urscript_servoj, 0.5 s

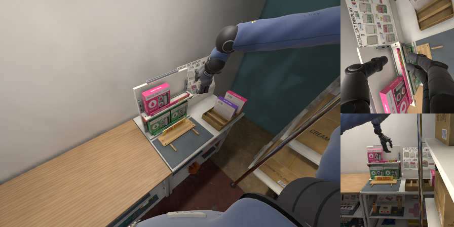R joints 122 56 -123 126 -63 -24 -28, 774 -337 1294, 59 -5 -80, -80 -5 -59, 48, tips 0 -36 176, 15 35 178, -15 35 178. Torso joints 928. Base. Camera 135 -25 1745, 68 -14 -72, -20 -98 0
servoj([2.1326, 0.9768, -2.1447, 2.1953, -1.1032, -0.4159, -0.4802])
rq_move(174)
set_thumb([0.000, -0.036, 0.176])
set_index([0.015, 0.035, 0.178])
set_middle([-0.015, 0.035, 0.178])
set_torso([0.928])
set_base([0.000, 0.000, 0.0000])

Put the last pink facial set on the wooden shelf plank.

servoj([2.1277, 0.9759, -2.1553, 2.1951, -1.1168, -0.4627, -0.4565])
set_base([0.000, 0.000, 0.0001])
